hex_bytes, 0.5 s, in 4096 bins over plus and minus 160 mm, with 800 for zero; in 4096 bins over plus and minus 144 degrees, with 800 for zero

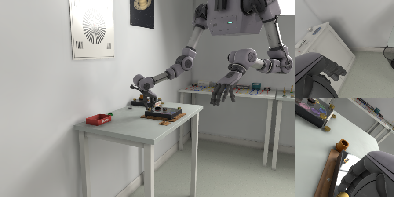R 6 374 1633, 0 100 1, 66 0 76, 19, tips 14 29 125, 22 63 125, 5 64 126, -12 43 56, -28 40 51. L 343 219 1085, 0 100 0, 90 0 44, 96, tips 15 12 123, 26 -105 124, 5 -107 125, -16 -106 122, -40 -102 103. Base. Camera 434, 0 19 98, 100 0 0

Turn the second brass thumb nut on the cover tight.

7FE7F07E18057FD515B908067BD80380282980480082B8047FF7F981A7FF7F9813800800800800800800000800800800800800800800800800800800800800800800800800800
